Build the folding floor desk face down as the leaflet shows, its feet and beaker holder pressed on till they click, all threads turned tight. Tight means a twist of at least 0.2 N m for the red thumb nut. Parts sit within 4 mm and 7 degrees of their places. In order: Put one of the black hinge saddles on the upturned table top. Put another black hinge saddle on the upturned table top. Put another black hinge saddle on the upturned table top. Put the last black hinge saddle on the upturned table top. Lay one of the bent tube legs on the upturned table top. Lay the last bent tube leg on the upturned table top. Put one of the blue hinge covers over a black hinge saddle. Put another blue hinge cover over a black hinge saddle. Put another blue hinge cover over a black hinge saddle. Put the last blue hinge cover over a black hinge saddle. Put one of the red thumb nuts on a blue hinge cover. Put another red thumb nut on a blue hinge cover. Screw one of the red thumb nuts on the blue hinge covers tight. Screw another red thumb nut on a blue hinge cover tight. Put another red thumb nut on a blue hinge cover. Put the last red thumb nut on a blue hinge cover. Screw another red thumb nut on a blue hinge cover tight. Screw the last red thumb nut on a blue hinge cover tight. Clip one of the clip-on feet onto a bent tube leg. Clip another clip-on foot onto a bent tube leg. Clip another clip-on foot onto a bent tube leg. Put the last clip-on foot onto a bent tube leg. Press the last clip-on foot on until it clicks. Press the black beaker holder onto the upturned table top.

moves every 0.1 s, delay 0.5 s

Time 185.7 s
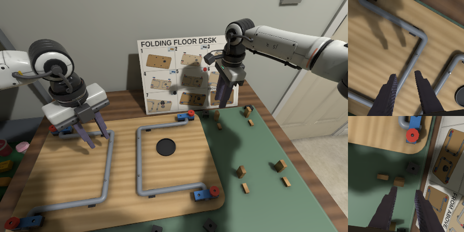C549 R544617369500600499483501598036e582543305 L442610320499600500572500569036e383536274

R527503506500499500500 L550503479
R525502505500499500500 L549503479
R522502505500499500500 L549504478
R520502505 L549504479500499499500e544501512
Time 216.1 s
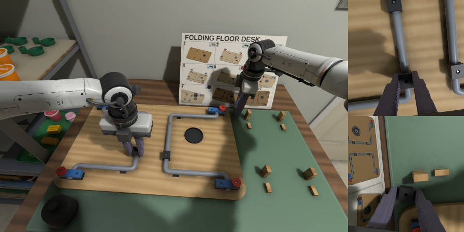C549 R565632372500600500471500404038e588550302 L465628320500600500600500492024e400543286

L500506500
L500509500
L500512500
L500515500
L500517499
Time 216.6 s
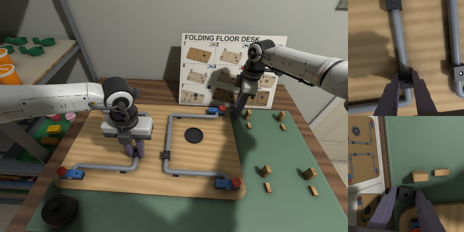C549 R565632372500600500471500404038e588550302 L465630320500600500600500491024e401544286

L500517499
hold
L500513500
L500508500
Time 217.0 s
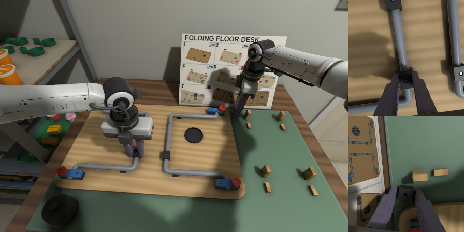C549 R565632373500600500471500404038e588551303 L465630321500600500600500491024e401545287

L500504500
L500500500
hold
L500499500
hold
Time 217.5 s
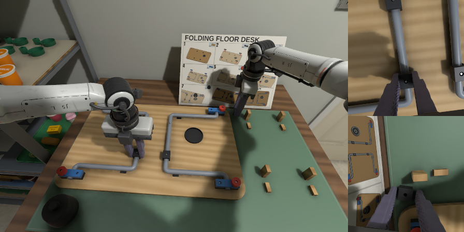C549 R565632373500600500471500404038e588551303 L465631321499600500600501491024e401545287

hold
R500500500500500500478 L500500500500500500510
L500500500500500500509
hold
hold
